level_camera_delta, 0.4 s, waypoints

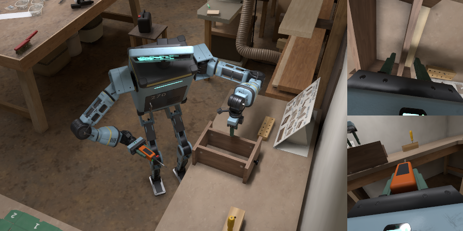R -231 1523 1328, 72 -3 -70, -70 2 -72, 42. L 264 1361 1332, 0 100 -1, 46 0 89, 50. Base. Camera 2312, -3 68 73, 100 5 0

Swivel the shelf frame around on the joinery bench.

R500499500500500500490 L492576503500500500500
